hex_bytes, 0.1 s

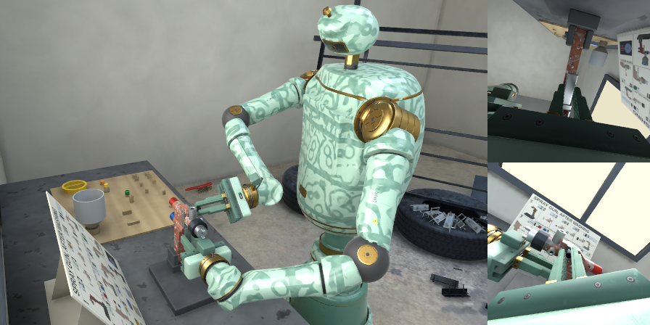R -89 476 857, -85 0 -52, -37 -70 61, 11. L -116 553 831, -52 0 85, -85 0 -52, 17. Base. Camera 708, 2 37 93, 100 -4 0

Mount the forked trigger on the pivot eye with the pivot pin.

7FE801823800800800FFC800800800800800800FFF800800800
